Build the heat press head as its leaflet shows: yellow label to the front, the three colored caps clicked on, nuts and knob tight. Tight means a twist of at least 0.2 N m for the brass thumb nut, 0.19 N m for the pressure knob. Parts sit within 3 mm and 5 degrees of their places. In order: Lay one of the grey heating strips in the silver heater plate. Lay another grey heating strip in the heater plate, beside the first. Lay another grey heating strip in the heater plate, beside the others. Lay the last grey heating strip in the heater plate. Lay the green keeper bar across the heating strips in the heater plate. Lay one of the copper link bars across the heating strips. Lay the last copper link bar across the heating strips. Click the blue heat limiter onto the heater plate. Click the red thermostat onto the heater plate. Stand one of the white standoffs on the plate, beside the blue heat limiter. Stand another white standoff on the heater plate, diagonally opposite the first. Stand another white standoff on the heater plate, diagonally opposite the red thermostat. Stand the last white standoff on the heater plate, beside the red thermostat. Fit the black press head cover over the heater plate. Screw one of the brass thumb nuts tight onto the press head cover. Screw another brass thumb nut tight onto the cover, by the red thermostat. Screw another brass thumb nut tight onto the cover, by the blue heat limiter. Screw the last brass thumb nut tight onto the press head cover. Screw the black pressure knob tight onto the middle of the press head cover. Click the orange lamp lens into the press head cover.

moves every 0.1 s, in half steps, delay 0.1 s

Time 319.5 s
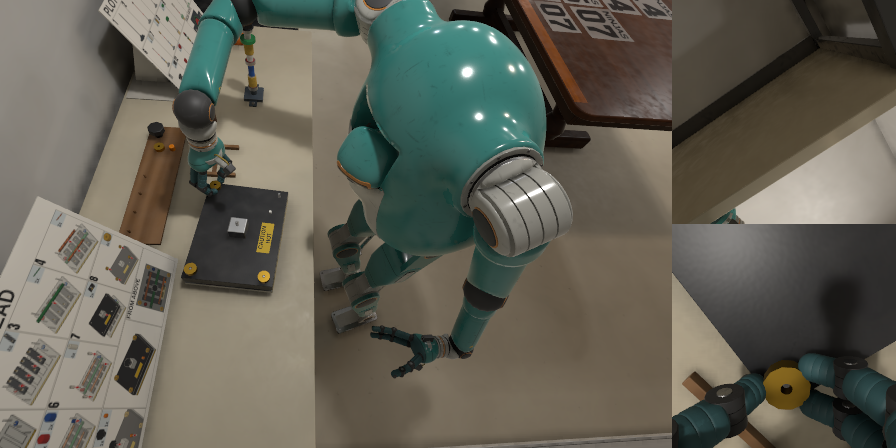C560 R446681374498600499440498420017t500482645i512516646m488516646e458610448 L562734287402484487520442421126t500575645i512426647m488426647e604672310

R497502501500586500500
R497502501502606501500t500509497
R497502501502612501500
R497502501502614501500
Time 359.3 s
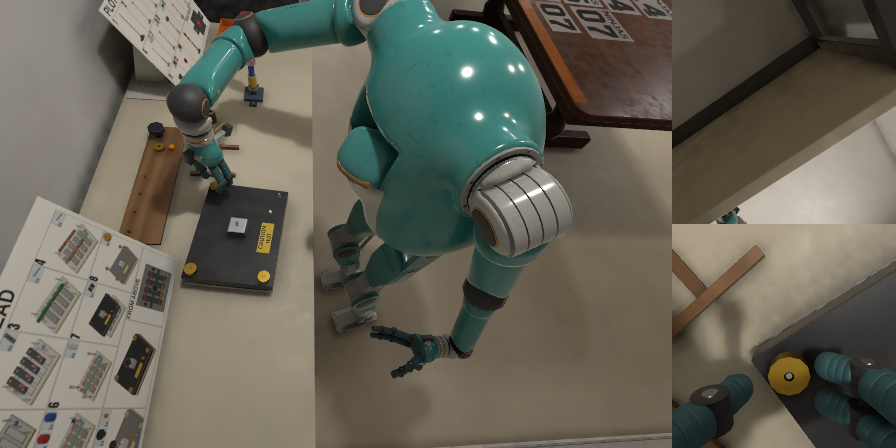C560 R444676375500600500582500443035t500473646i512526647m488525646e464627447 L561734286402484487520442421126t500575645i512426647m488426647e604672310

R457498536500538500500
R450500540500542500500
R448498540500542500500
R449500541500544500500
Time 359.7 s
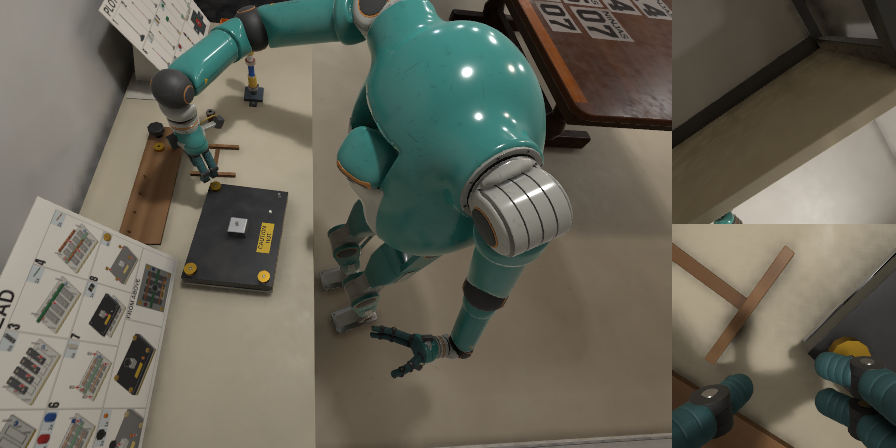C560 R434675383500600500562500422035t500473646i512526647m488525646e465625451 L561734287402484487520442421126t500575645i512426647m488426647e604672310

R449500541500544500500
R449500541502544501500
R449500541502544501500
R448500540499544502500
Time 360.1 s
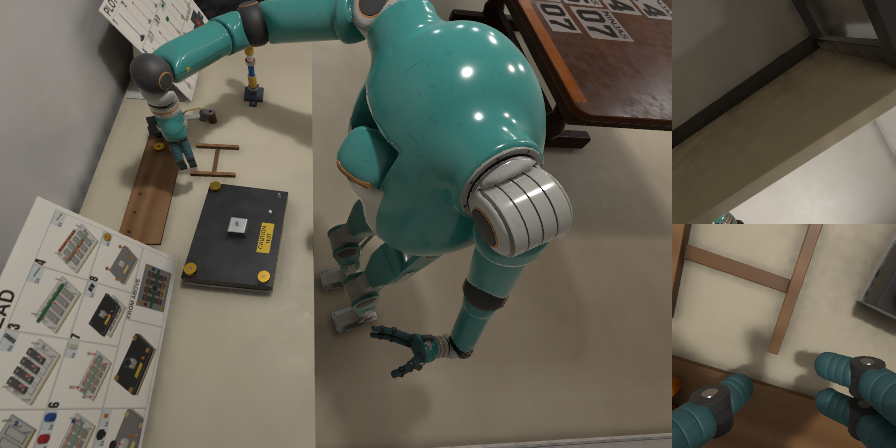C560 R424675391500600500537500407035t500473646i512526647m488525646e465624453 L561734287402484487520442421126t500575645i512426647m488426647e604672310

R447500542499544502500
R449500541500544500500
R449500541502544501500
R448500540501544503500
